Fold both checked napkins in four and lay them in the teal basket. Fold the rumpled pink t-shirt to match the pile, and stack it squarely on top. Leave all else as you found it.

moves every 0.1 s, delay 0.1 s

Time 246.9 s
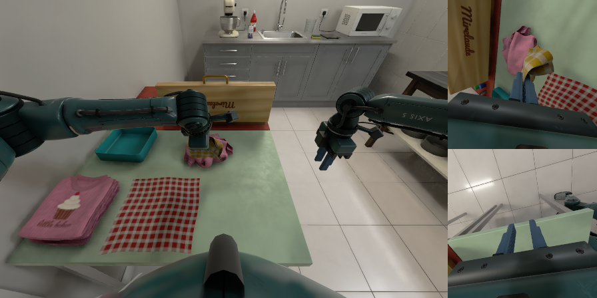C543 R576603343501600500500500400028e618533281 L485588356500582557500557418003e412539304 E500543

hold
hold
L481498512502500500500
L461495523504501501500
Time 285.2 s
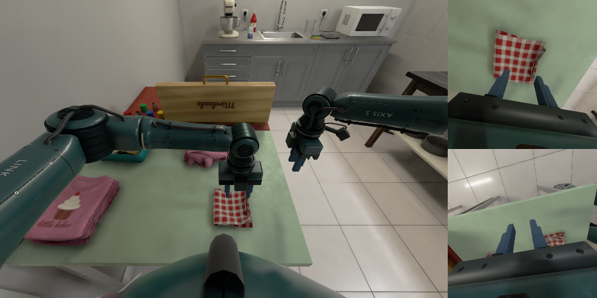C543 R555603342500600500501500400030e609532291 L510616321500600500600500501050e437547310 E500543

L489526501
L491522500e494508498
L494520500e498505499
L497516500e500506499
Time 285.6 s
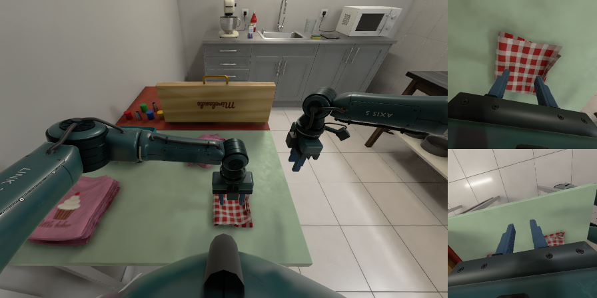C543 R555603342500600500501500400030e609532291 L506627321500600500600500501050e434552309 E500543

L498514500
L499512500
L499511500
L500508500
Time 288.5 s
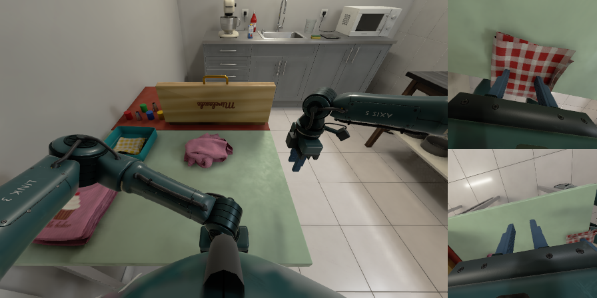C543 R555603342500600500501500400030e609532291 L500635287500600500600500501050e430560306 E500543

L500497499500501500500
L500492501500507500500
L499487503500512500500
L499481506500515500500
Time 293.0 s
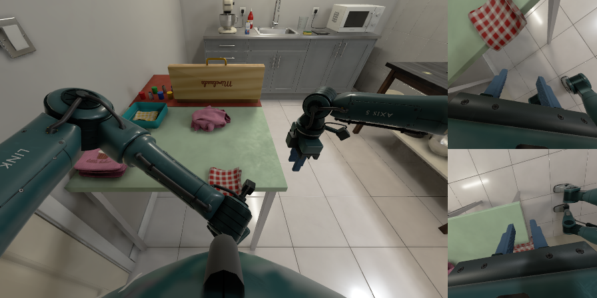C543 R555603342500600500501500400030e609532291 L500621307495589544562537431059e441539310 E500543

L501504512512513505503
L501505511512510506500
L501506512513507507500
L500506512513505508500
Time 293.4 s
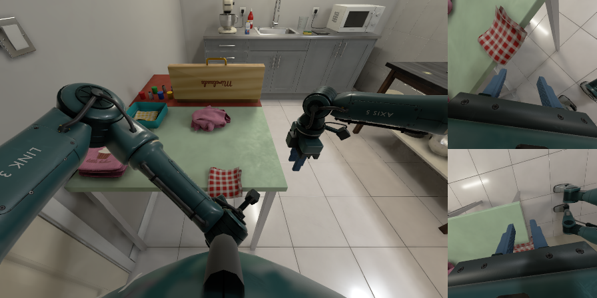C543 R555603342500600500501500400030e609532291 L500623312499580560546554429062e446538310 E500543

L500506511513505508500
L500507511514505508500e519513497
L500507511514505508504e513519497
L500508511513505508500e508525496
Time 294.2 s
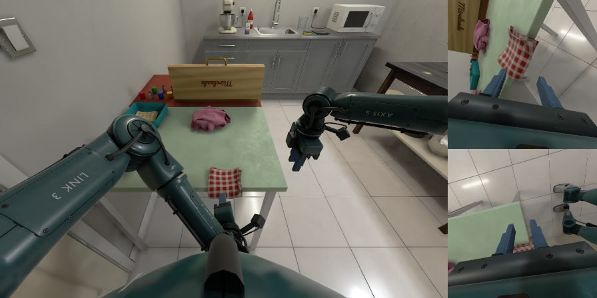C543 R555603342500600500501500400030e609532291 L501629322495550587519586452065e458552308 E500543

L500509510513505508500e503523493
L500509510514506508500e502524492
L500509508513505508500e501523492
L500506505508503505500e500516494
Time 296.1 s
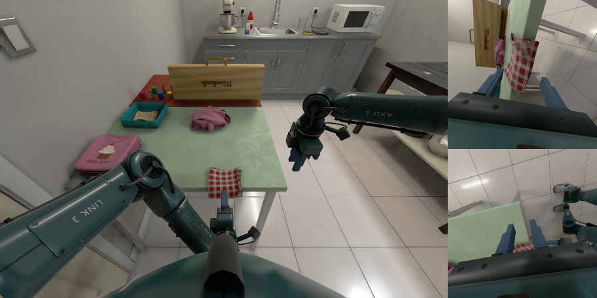C543 R555603342500600500501500400030e609532291 L501636331499524597500597476074e456568303 E500543

L500500514e492501501
L500500514e492502500
L499500515e489504500
L499501515e488505499
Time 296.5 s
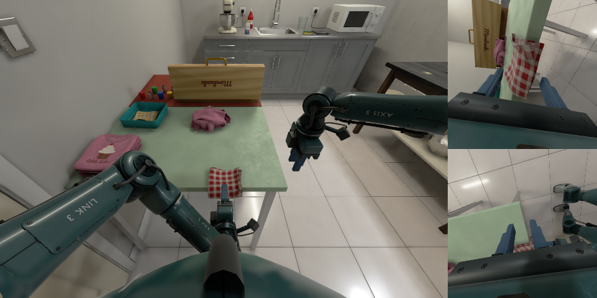C543 R555603342500600500501500400030e609532291 L501636337499524597501597476074e453569303 E500543

L500500510e492504499
hold
L500500500
hold
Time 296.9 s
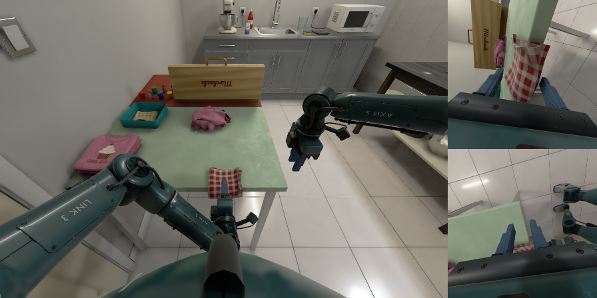C543 R555603342500600500501500400030e609532291 L501636341499524597501597476074e450571303 E500543

L499500500500500500494
L500499500
L500498501e495503499
L500498501500500500494e493506498
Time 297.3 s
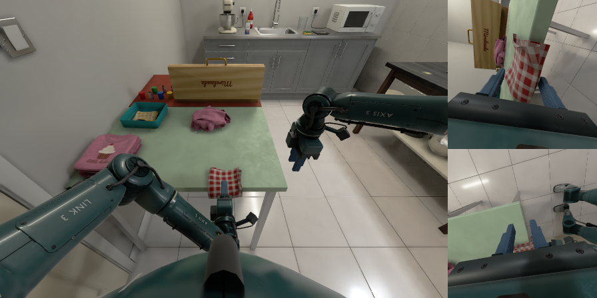C543 R555603342500600500501500400030e609532291 L501636341499524597500597476068e449570303 E500543

L499498500e493505498
L500498500500500500494e494504499
L500497500e494504499
L500498500500500500494e494504498
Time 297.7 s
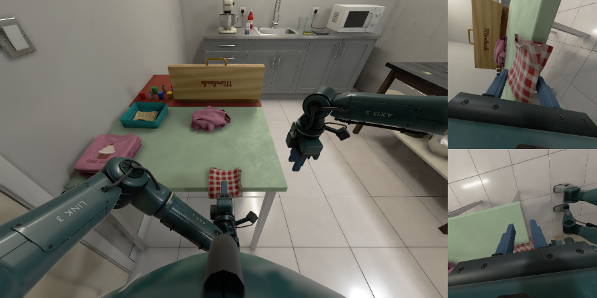C543 R555603342500600500501500400030e609532291 L500635341499524597500597476056e446572302 E500543

L500498500e495504498
L500498501500500500494e494504498
L500498500e494505498
L500498500500500500494e495505497
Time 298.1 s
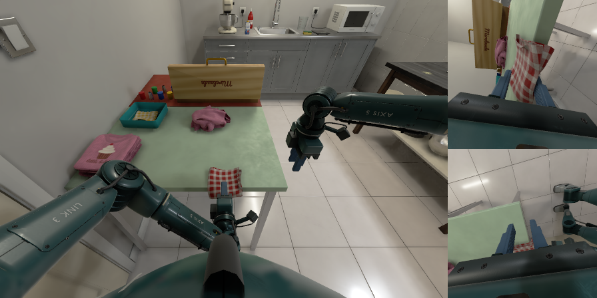C543 R555603342500600500501500400030e609532291 L500634341499525597501597475044e444574302 E500543

L500499500e495505497
L500498500500500500494e495505497
Le495504498
L500498500500501500494
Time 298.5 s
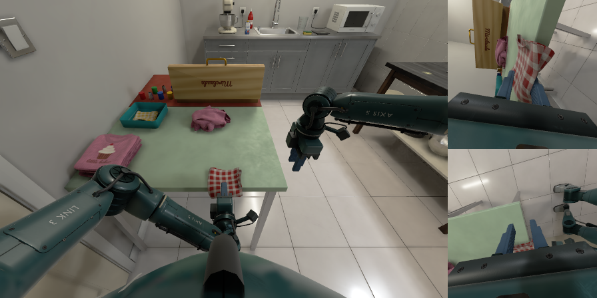C543 R555603342500600500501500400030e609532291 L501633341499525597501597475032e442576300 E500543

hold
L500498501501500500494
L500497500500500500500
L500494500496500500494
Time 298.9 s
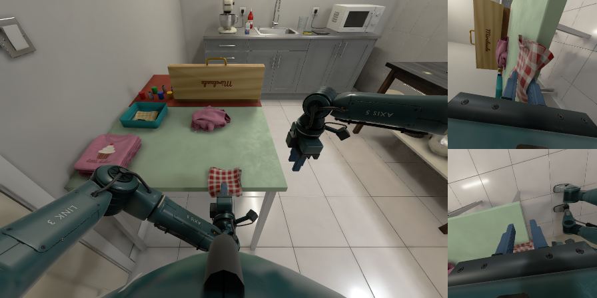C543 R555603342500600500501500400030e609532291 L501633341499524597500597476020e441576300 E500543

L499490502492500500500
L499486503489500500496
L499481504489500500500
L499477504489500500497
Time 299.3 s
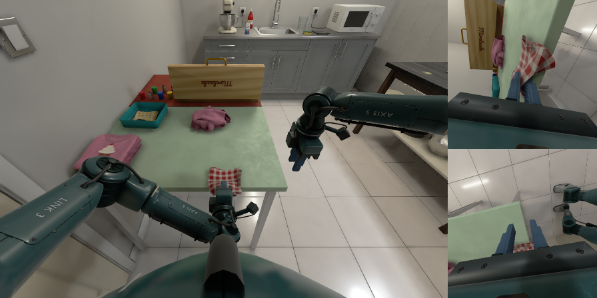C543 R555603342500600500501500400030e609532291 L500628342499536593500593464009e437572302 E500543

L498475504490500500500
L498475505490500500497
L497476506489499500500
L496477506489500500500e488476505
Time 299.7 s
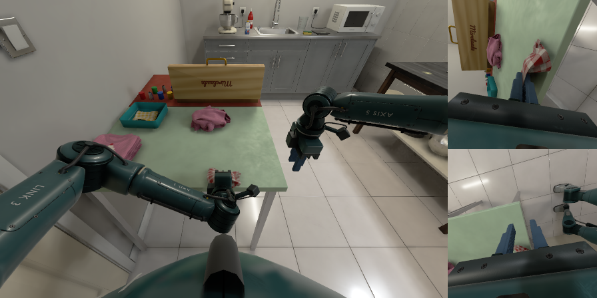C543 R555603342500600500501500400030e609532291 L499618343499550587500587450003e431563305 E500543

L494478506489500500504
L492479506489500500500
L490479506489500499500
L488479508489500499500
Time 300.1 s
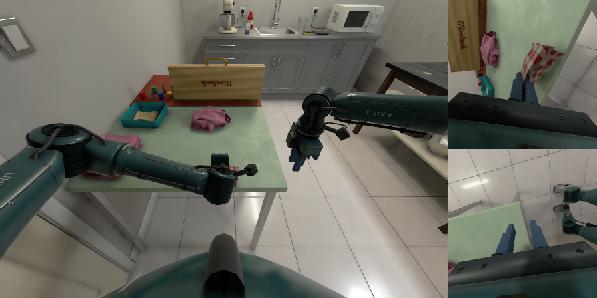C543 R555603342500600500501500400030e609532291 L497608346499563577500577437003e425554307 E500543

L486478509489500500500
L484478509489500500500
L482479509489500500500
L480479510489500500500
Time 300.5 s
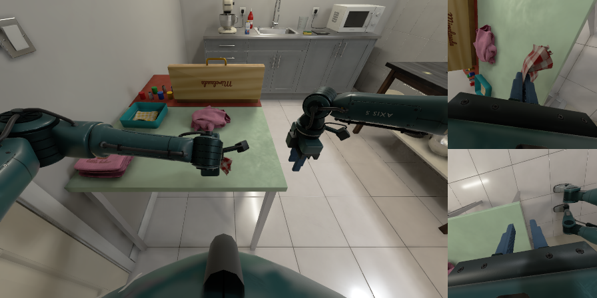C543 R555603342500600500501500400030e609532291 L490599349500575566501566425003e417546306 E500543

L479478511489500500500
L478478511489500500500
L478479510490500500500
L485487507494500500500
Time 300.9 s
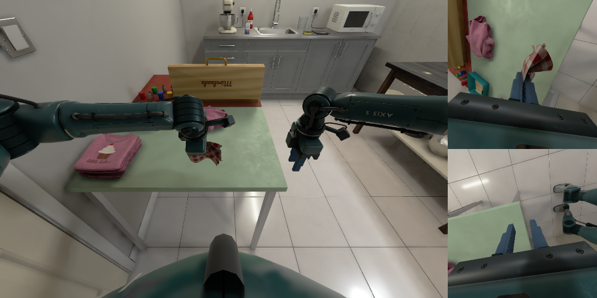C543 R555603342500600500501500400030e609532291 L481590354500585553501553415003e410539303 E500543

hold
hold
hold
hold
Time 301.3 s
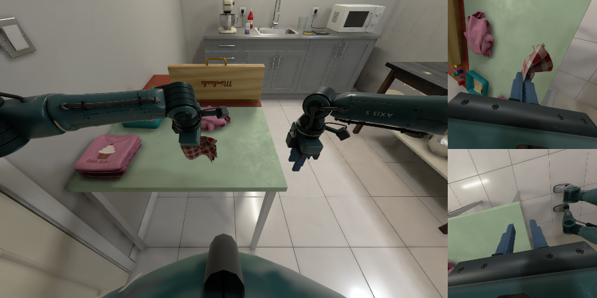C543 R555603342500600500501500400030e609532291 L479588355500586550501550414003e408537302 E500543

hold
L500500500499500500500
hold
hold
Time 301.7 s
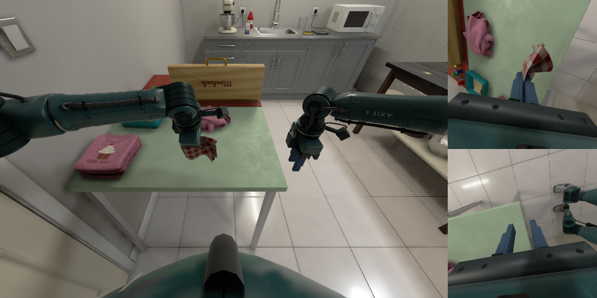C543 R555603342500600500501500400030e609532291 L479588355500587550501550413003e408537302 E500543

hold
hold
hold
hold
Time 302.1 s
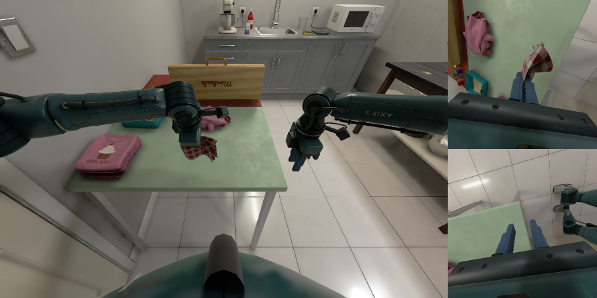C543 R555603342500600500501500400030e609532291 L479588355500587550501550413003e408537302 E500543

hold
B505500500
B515500500
B529500500
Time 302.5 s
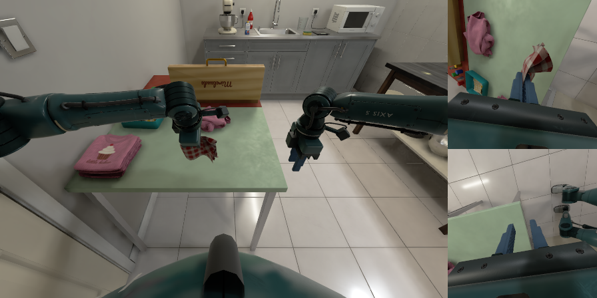C543 R555603342500600500501500400030e609532291 L479587355500587550501550413003e408537302 E500543

L500502502 B541500500
B552500500
B559500500
B563500500
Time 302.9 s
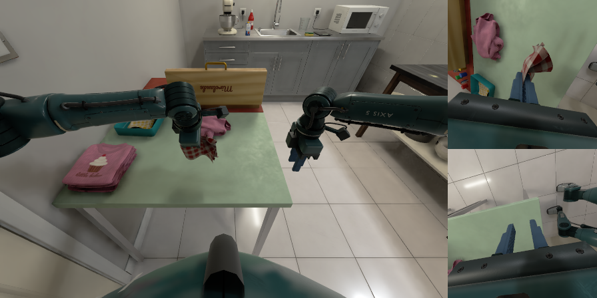C543 R555603342500600500501500400030e609532288 L479588355500587550501550413003e408537299 E500543

B564500500
B562500499
B557500499
B550501500
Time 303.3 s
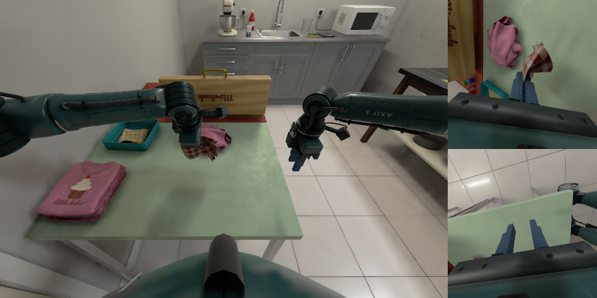C543 R555603342500600500501500400030e609532288 L479588355500587550501550413003e408537299 E500543

B539501500
B527500500
B513500500
hold
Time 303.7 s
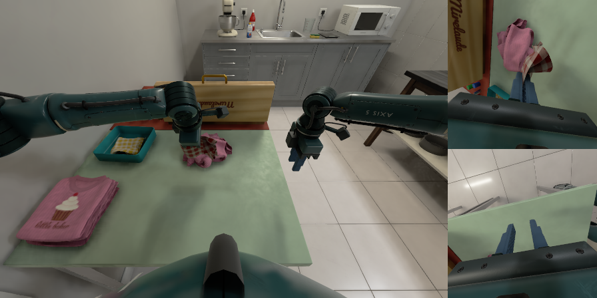C544 R555603342500600500501500400030e609532290 L479588355500587550501550413003e408537301 E500543

hold
hold
hold
hold
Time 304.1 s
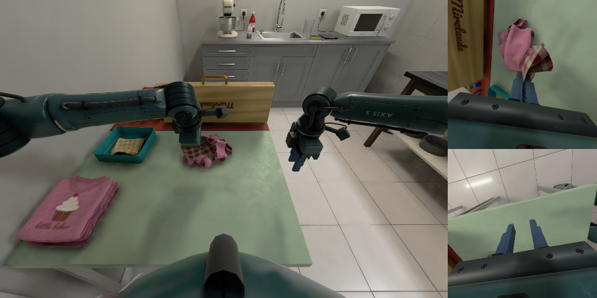C543 R555603342500600500501500400030e609532291 L479588355500587550501550413003e408537302 E500543

hold
hold
hold
hold
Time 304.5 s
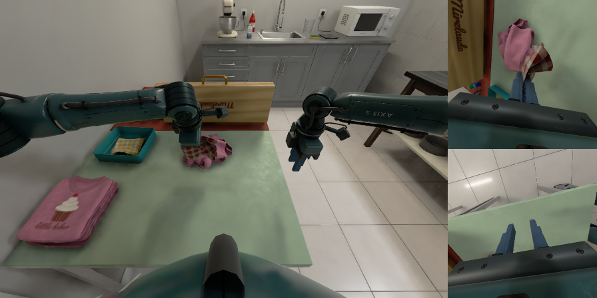C543 R555603342500600500501500400030e609532291 L479588355500587550501550413003e408537302 E500543

L482498511503500500500
L463496523506501501500
L454496528507501501500
L455497528507500501500
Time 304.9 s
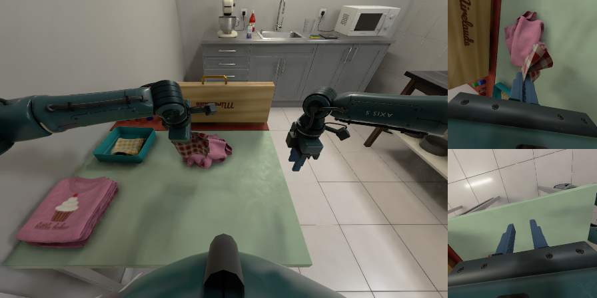C543 R555603342500600500501500400030e609532291 L469587361500584554500554416003e403537299 E500543

L457497527507500501500
L457497527508501501500
L457498526508501501500e482500485
L458499525507501501500
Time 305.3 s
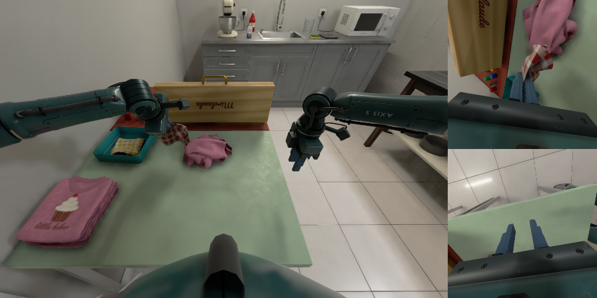C543 R555603342500600500501500400030e609532291 L451586373499578563498563422003e393539292 E500543

L459498524507500500500
L458499523507500500500
L457500524507501500500
L456501524507501500500
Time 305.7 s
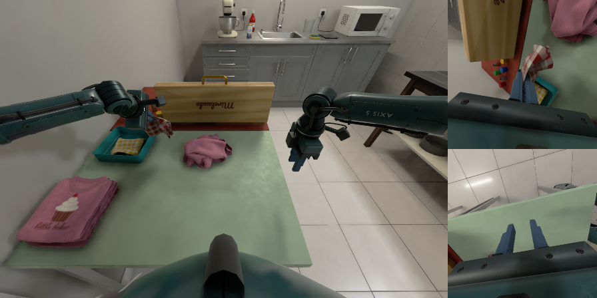C543 R555603342500600500501500400030e609532291 L433585383499571570498570429003e387540286 E500543

L454501524506501499500
L453502524506501499500
L452503524506501499500e497501497
L455504523506501500500
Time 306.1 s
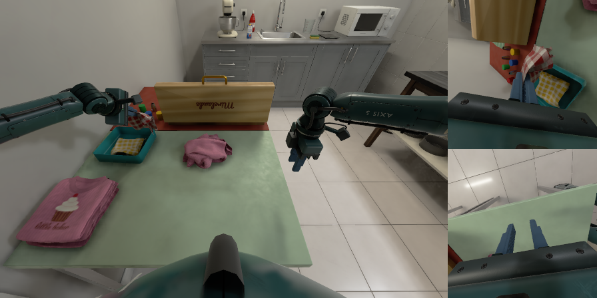C543 R555603342500600500501500400030e609532291 L414586393502564577497577436003e383542282 E500543

L459503521507501500500
L465505519507502499500
L472506516506502499500
L479507513506501499500
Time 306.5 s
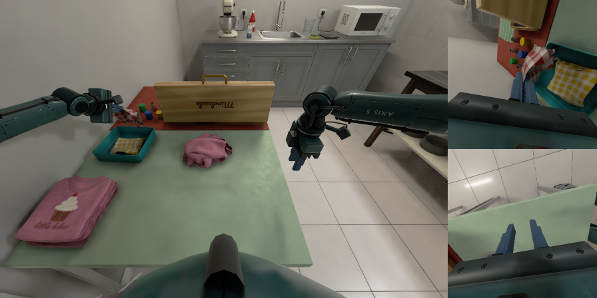C543 R555602342500600500501500400030e609532291 L397587402504557582497582443003e384543283 E500543

L486511511
L491516508
L495522506
L497525504
